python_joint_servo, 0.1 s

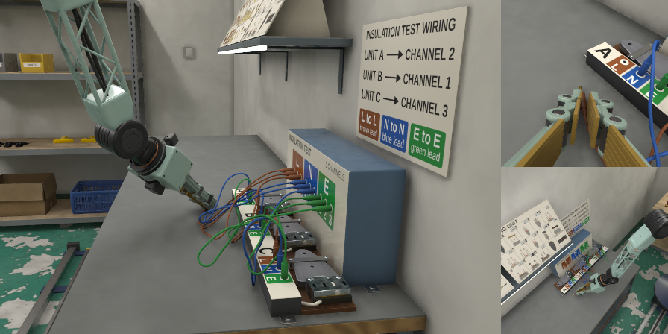R joints -57 62 95 -160 28 -10, 662 873 27, 55 55 -64, 71 -71 0, 11. Torso joints 157. Base. Camera 618 -262 404, 14 96 -24, 99 -14 1
arm.servo_j([-0.995, 1.074, 1.657, -2.791, 0.487, -0.177])
arm.gripper.move(0.011)
torso.move(0.157)
base.move(0.000, 0.000, 0.000)

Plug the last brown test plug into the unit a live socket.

arm.servo_j([-0.995, 1.060, 1.665, -2.790, 0.483, -0.163])
arm.gripper.move(0.000)
